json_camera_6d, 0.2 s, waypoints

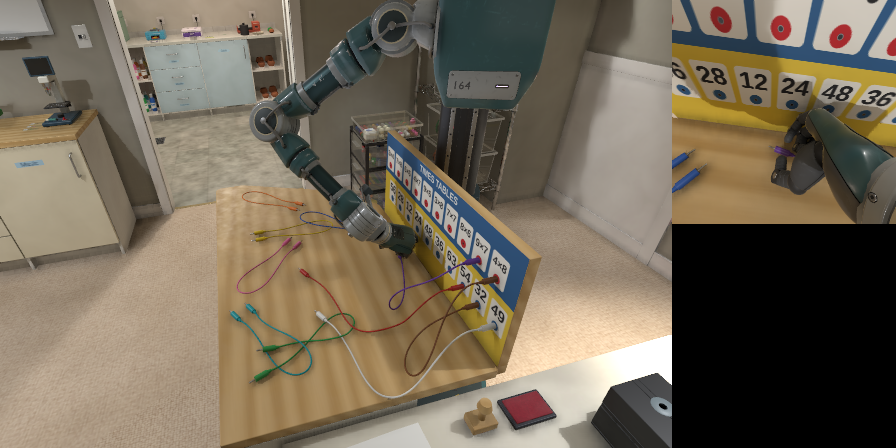R 167 63 1088, 0 45 89, 100 -6 3, 12, tips 17 28 107, 18 66 107, 7 43 73, -10 40 64, -22 39 57. Base. Camera 689, -4 -84 -55
{"arm": {"position": [0.167, 0.063, 1.088], "rotation": [-0.066, -0.890, 0.451, 0.998, -0.060, 0.026], "gripper": 0.012, "thumb": [0.017, 0.028, 0.107], "index": [0.018, 0.066, 0.107], "middle": [0.007, 0.043, 0.073], "ring": [-0.010, 0.040, 0.064], "little": [-0.022, 0.039, 0.057]}, "base": [0.000, 0.000, 0.000]}

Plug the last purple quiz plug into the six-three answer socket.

{"arm": {"position": [0.167, 0.063, 1.088], "rotation": [-0.066, -0.891, 0.449, 0.998, -0.061, 0.026], "gripper": 0.012, "thumb": [0.017, 0.028, 0.107], "index": [0.018, 0.066, 0.107], "middle": [0.007, 0.043, 0.074], "ring": [-0.010, 0.040, 0.066], "little": [-0.021, 0.039, 0.059]}, "base": [0.000, 0.000, 0.000]}
